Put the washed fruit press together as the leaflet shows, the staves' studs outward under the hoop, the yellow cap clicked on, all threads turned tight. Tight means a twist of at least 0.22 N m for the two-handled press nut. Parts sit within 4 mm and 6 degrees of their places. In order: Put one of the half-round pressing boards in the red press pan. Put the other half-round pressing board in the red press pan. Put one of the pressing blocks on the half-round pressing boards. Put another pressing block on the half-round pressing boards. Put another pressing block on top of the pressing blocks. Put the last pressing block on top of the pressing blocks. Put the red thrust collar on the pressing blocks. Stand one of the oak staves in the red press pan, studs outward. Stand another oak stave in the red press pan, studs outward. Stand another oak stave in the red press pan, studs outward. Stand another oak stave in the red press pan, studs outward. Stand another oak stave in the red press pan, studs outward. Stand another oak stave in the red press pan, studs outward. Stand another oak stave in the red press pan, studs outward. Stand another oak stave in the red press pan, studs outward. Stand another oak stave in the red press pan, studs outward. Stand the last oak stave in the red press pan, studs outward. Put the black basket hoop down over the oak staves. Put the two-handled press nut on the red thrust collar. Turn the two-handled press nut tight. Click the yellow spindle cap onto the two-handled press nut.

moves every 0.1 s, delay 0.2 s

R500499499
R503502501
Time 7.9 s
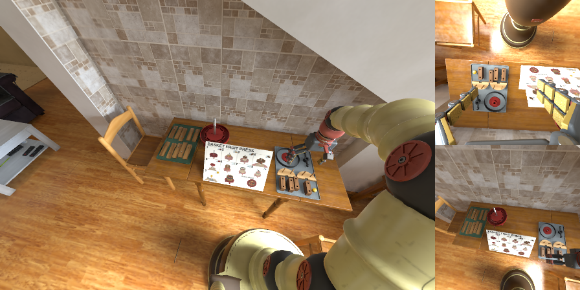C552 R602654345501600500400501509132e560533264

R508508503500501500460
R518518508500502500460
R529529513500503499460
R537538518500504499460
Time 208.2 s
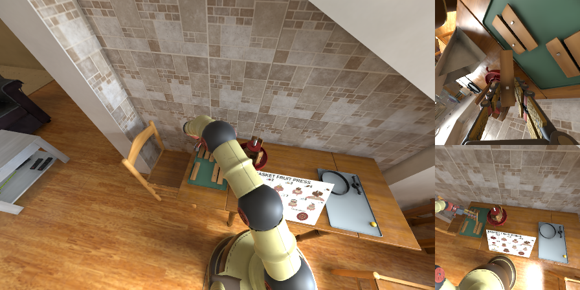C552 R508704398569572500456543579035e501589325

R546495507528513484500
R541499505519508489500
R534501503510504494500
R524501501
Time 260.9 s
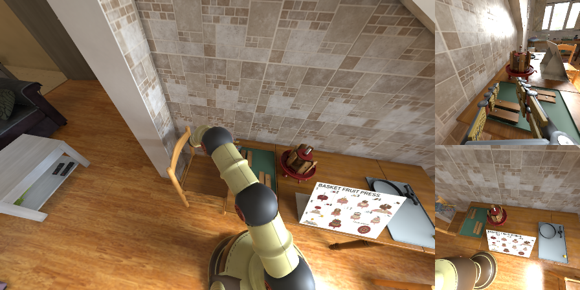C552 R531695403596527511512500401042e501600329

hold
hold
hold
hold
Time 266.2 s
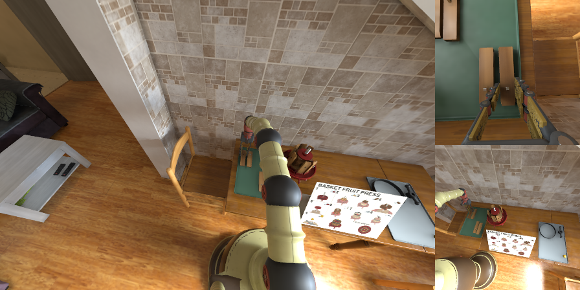C552 R551744419494596473402499519035e552621348

hold
hold
hold
R501494499
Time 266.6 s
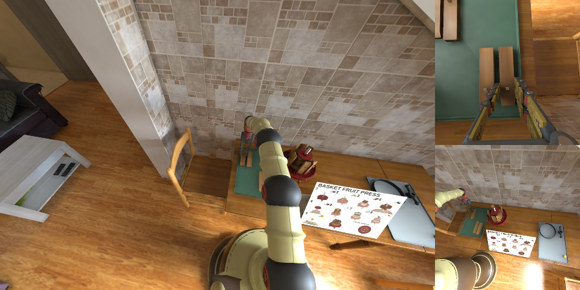C552 R550744419494596473402499519035e552621348

R501488499500501498500
R504480498499504492500
R508475497498508486500
R515473496499513478500
R524473494500518472500
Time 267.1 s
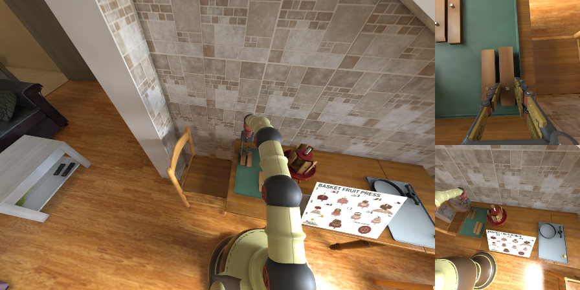C552 R551740419498596473402504521035e550618347

R531470494503521468500
R538467494505522467500
R541464494508522468500
R542464494510522468500
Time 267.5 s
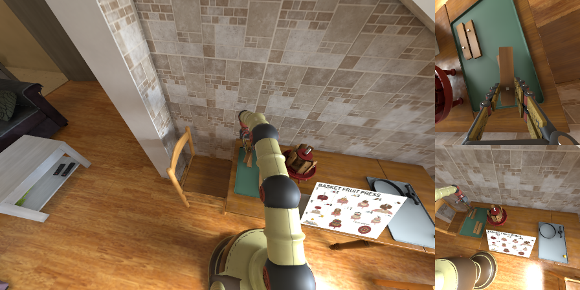C552 R560729418527592471419538545035e545612346

R542464495513522468500
R542466495515522467500
R542469493516522467500
R542474491517521468500
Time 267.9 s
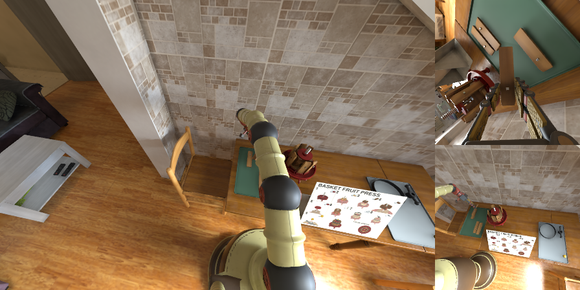C552 R578714416556577469462557573035e543608345

R542479489519520468500
R542484486519520468500
R542489484519519469500
R541493483517517471500
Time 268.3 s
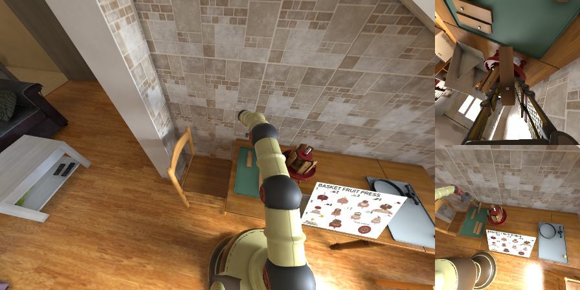C552 R596703413576554465513540591035e545612345

R531496485513512478500
R520498489508507486500
R509497494504503493500
hold
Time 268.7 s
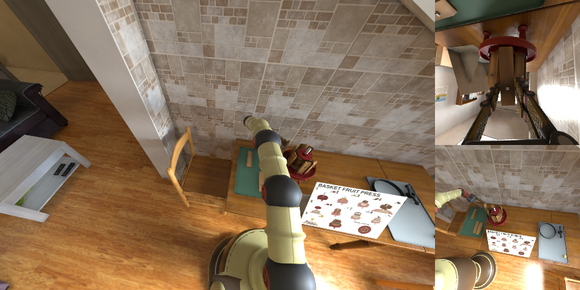C552 R611701406584532455546505589035e551623347

hold
hold
hold
hold
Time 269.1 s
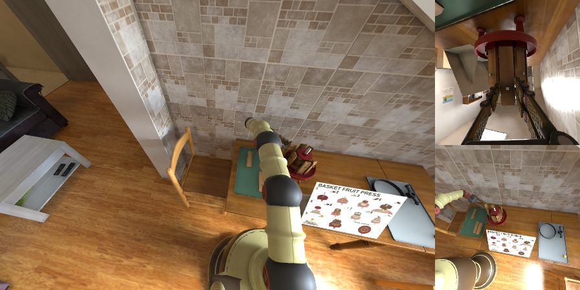C552 R613700405584528454548500588035e552625347

hold
R504499496
R508499493
R514500490
R517500488
R515501489
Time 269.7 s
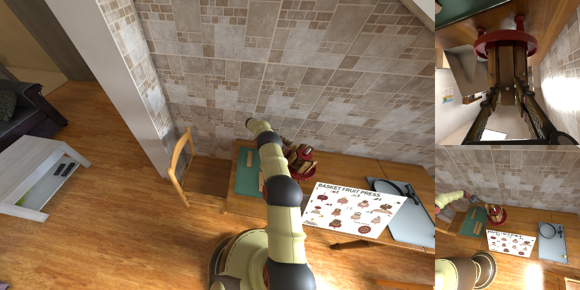C552 R615701404584528454548500588035e553624347

R510500493
R504499496500500499500
R501498498
hold
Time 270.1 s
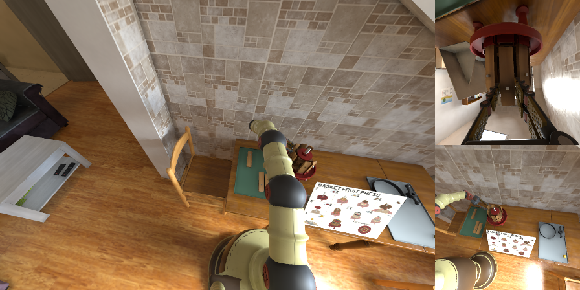C552 R621702401584528454548500588035e556621346

hold
hold
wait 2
R501499499
R501500499
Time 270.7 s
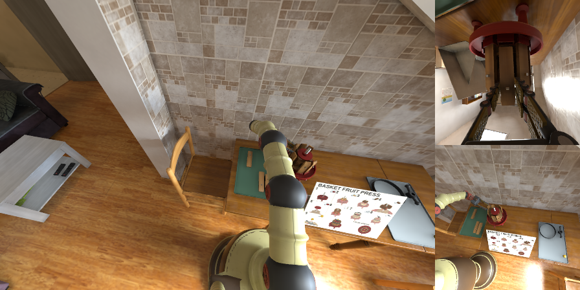C552 R621702401584528454548499588035e556622346

R501501499
R501501499
R500501499
R500501498
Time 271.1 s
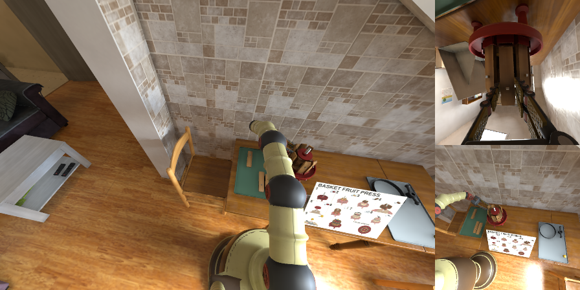C552 R621702401584528454548499588035e556622346

R500503498
R501504498
R501504499
R501502499
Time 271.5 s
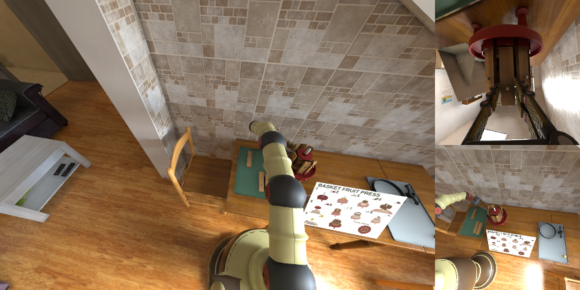C552 R621704401584528454548499588035e556624346

hold
hold
hold
hold
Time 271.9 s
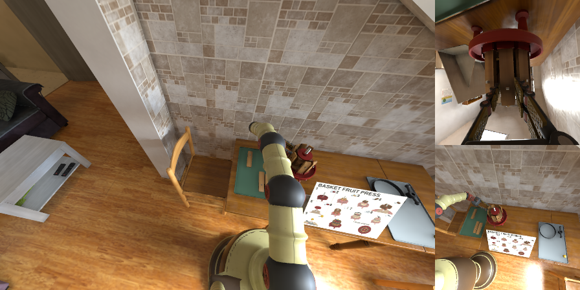C552 R621706401584528454548499588035e556625346

R500502498
R500507498
R501509499
R501507499500500500510
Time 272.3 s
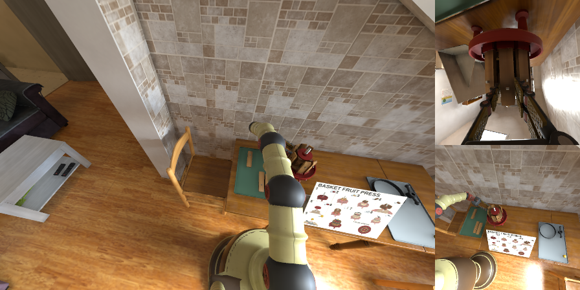C552 R621706401584528454548499588035e556625347

R501504498500500500507
hold
hold
hold
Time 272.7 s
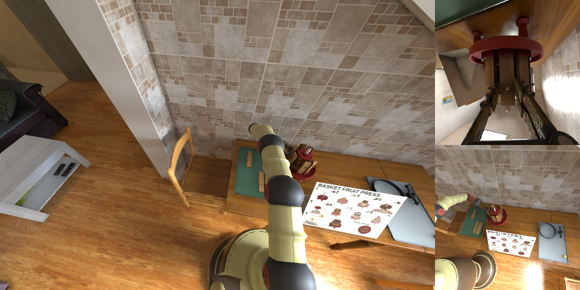C552 R621710401584527454548499588035e556629347

hold
hold
hold
R496496501
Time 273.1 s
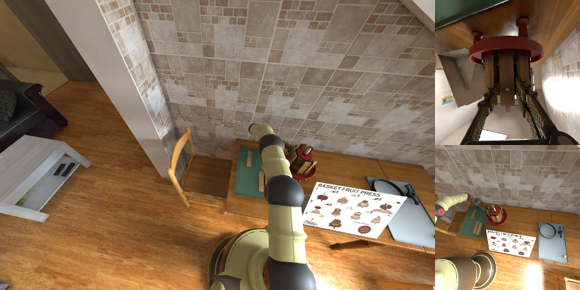C552 R621710401584527454548499588042e556629347

R491495503500499501500
R486495506498497505500
R482495508494495510500
R481498508488491519500
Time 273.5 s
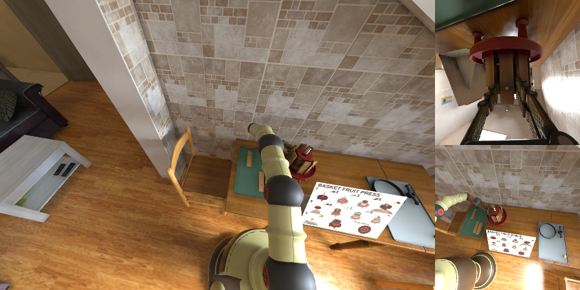C552 R619709402585528454548500588042e555629347

R481503506484486527500
R480507505482483531500
R476510505482481533500
R471514507483480534500
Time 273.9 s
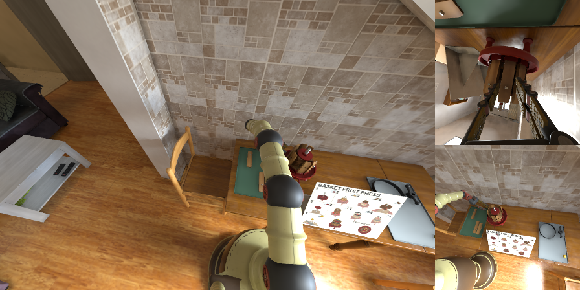C552 R611710405581542460532526591042e552619346

R467516508484479534500
R465518508485478533500
R464519507487477533500
R463519508489477533500
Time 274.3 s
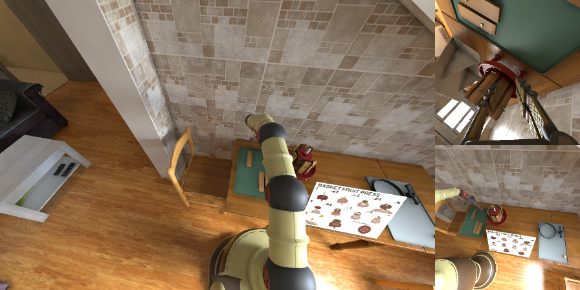C552 R599716409565569468484554582042e551608344

R463519508491478533500
R463519507493478533500
R464519507495477533500
R465517507497478532500
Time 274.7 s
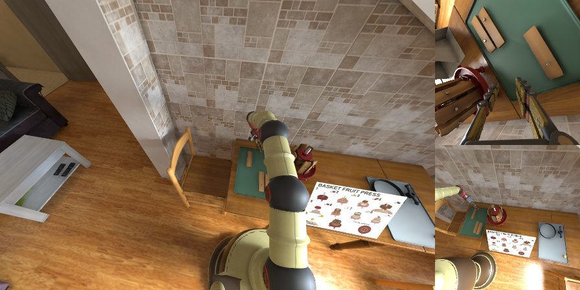C552 R582725413538588471433548558042e552606344

R468515506499480529500
R477511504500485522500
R486506502501491515500
R493502500501496508500
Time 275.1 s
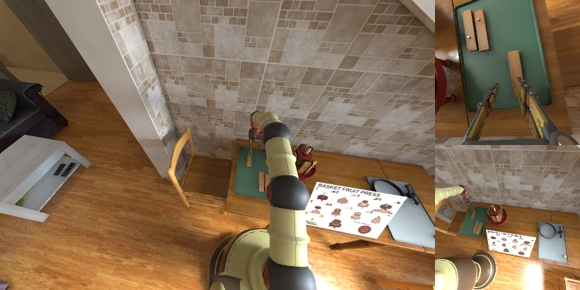C552 R567733416505596472405513527042e556610345

hold
hold
hold
hold
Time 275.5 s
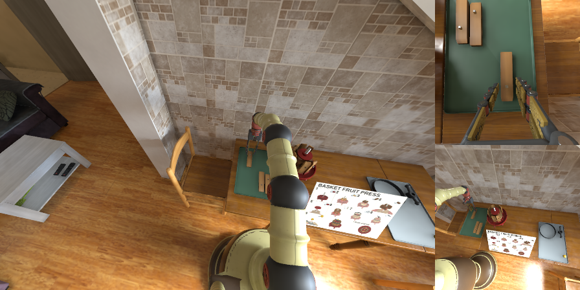C552 R562735417495596473402500518042e558613346

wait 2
R501500498
R501503498500501500500
R502508498
R502512499500501500500
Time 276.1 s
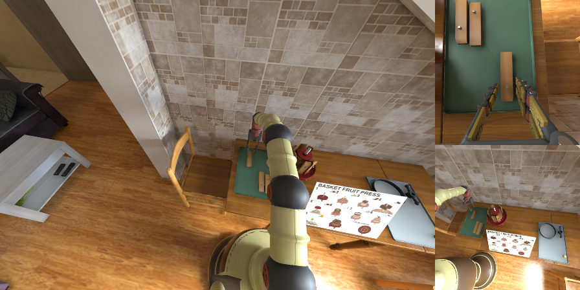C552 R563735417495596473402500519042e558613346

R502514499
R502513498
R501509498
R500506498
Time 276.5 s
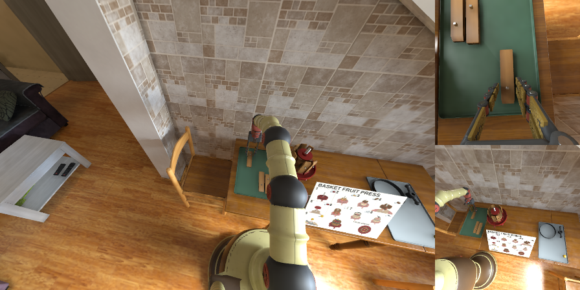C552 R563740417494596473402500520042e558617347

hold
hold
R501499499
R501499499500500500486
